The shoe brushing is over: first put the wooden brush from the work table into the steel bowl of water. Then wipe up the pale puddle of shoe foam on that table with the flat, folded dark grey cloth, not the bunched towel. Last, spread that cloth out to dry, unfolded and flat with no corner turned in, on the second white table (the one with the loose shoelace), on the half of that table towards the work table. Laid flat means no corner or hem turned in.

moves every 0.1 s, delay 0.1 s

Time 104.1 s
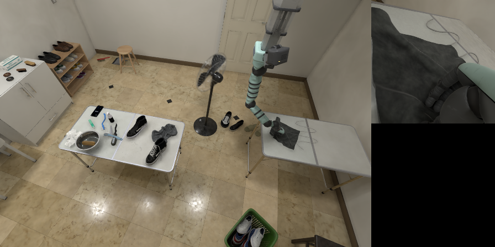C553 R752888503500600500599500512022t515526624i522563626m505564625r489540566l473538559e668813542

Rt500504500i499494499m500496500
Rt500505500i500495500m500496500
Rt500505500i500496500m500496500
Rt500505500i500496500m500496500
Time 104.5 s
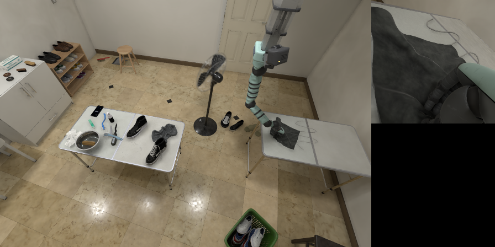C553 R752888503500600500599500512013t515530624i521557625m505559625r489540566l473538559e668813542

Rt500505500i500495500m500496501
Rt500506500i500495500m500496501
Rt500506500i499494499m500495500
Rt501507499i499494498m500494499
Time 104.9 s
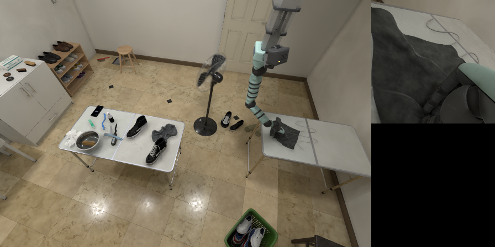C553 R752888503500600500599500512004t514534625i521553626m505553626r489540566l473538559e668813542

Rt501503499m500494499
Rt501508498i500496499m500498499
Rt501515496i499493498m500496497r500500499l500500499
Rt502521493i499490496m500493495r500500497l500500497
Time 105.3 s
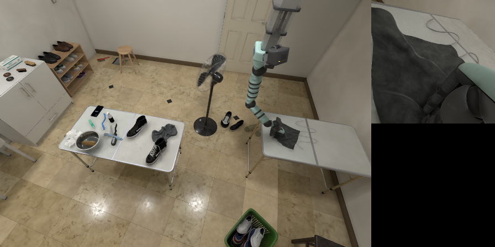C553 R752888503500600500599500512002t515534625i521551626m505551626r489540566l473538559e668813542

Rt502522492i499489495m500491495
Ri499489496r500500497l500500498
Rr500500497l500500498
Rl500500498
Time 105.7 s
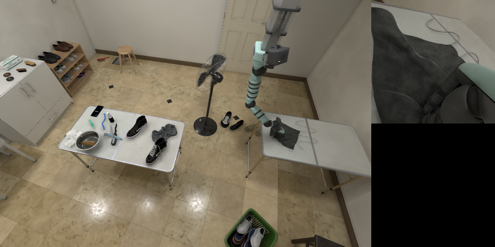C553 R752888503500600500599500512000t515536625i521552626m505551625r489540563l473538557e668813542

Rr500500497l500500498
R498501501l500501498
R497488499500501500500r500501497l500501498
R496474497500503500500l500501498
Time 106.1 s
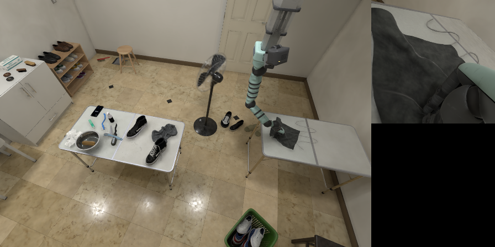C553 R752887503500600500599500512000t514535625i521551626m505551625r489540559l473538554e668813542

R494467494500503500500r500501498l500501498
R493466492500503500500r500501499
R491467490501504500500r500501499l500501499
R491470490501504500500r500502499
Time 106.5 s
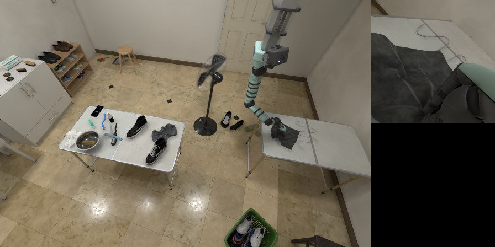C553 R750875500500600499600500507000t514535625i521551626m505550625r488542556l472539552e666813543

R494482493
R498494497t503522492
hold
hold
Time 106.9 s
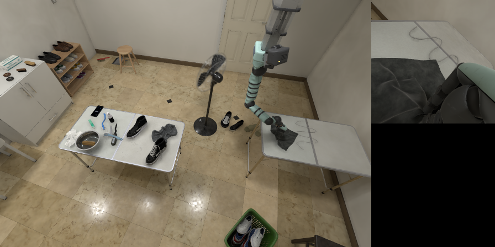C553 R747866498500600500600500504000t514535625i521551626m505550625r488543555l472540551e666813542

hold
hold
hold
R493495491500503499500
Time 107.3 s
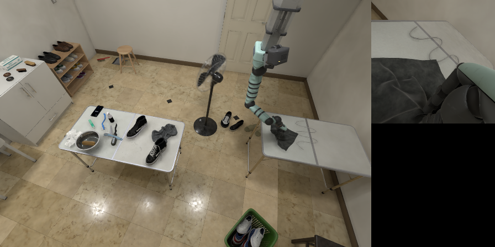C553 R747866498500600500600500504000t514535625i521551626m505550625r488543555l472540551e666813542

R486491481500506497500
R483492477500507496500
R484494478500506497500
R483496477500505498500
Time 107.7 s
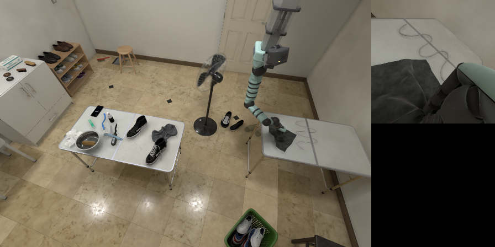C553 R742864491504600500600496497000t514535625i521551626m505550625r488543555l472540551e665813541

R483498476500504499500
R483500477500503500500
R483500477500503500500
R482500476500503500500
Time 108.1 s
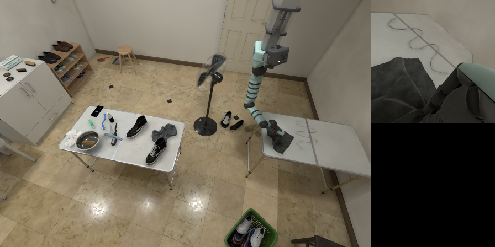C553 R734863480506600500599494490000t514536625i521551626m505551625r488543555l472540551e664813538

R483500479500503500500
R490500487
R497500496499501500500
hold
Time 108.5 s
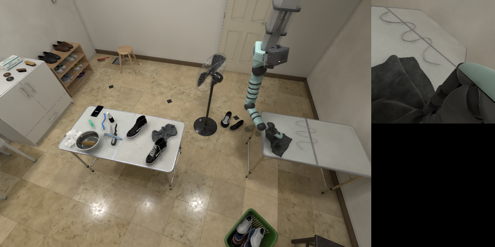C553 R728863472507600499599493487000t514536625i521551626m505551625r488543555l472540551e664812533

hold
hold
hold
hold
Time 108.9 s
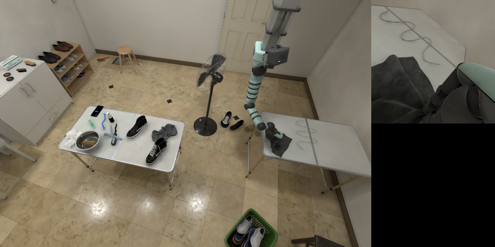C553 R728863472507600499599493486000t514536625i521551626m505551625r488543555l472540551e664812534

hold
hold
hold
R500500502
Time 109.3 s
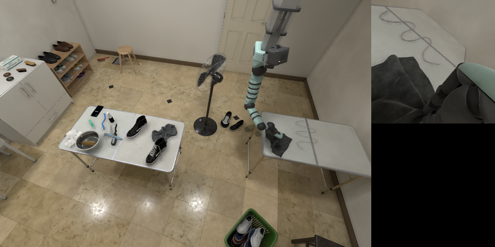C553 R728863472507600499599493486000t514536625i521551626m505551625r488543555l472540551e664812534

R499501513500499500500
R497501525
R496502531501498500500
R496502531
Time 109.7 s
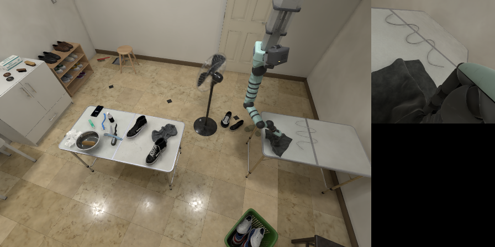C553 R728863480507600499599493487000t514536625i521551626m505551625r488543555l472540551e663813539

R498503527500498500500
R499506525500497500500
R503510516500494502500
R506515509500491503500
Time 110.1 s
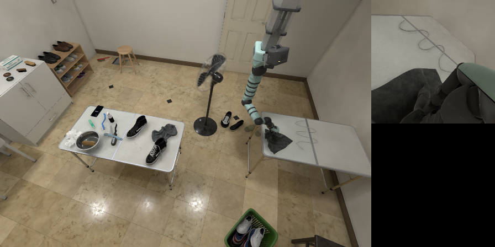C553 R727865492506600499599494492000t514536625i521551626m505551625r488543555l472540551e660814549

R509518504500490504500
R510519504500490504500
R511518503500490502500
R512518502500490501500
